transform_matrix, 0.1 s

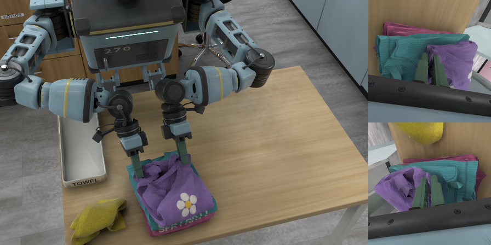R 609 -62 873, 56 8 -82, -82 -10 -57, 7. L 592 75 874, 57 6 -82, 81 10 57, 8. Base. Camera 1270 -98 1828, -64 16 -75, 24 97 1
right matrix: 0.131 -0.816 0.562 0.609 -0.991 -0.103 0.081 -0.062 -0.009 -0.568 -0.823 0.873; gripper: 0.007
left matrix: -0.117 0.815 0.568 0.592 0.993 0.100 0.061 0.075 -0.007 0.571 -0.821 0.874; gripper: 0.008
base: 0.000 0.000 0.000

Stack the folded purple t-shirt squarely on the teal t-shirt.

right matrix: 0.148 -0.827 0.542 0.602 -0.989 -0.119 0.089 -0.062 -0.009 -0.549 -0.836 0.863
left matrix: -0.134 0.830 0.541 0.583 0.991 0.115 0.069 0.075 -0.005 0.546 -0.838 0.863; gripper: 0.005
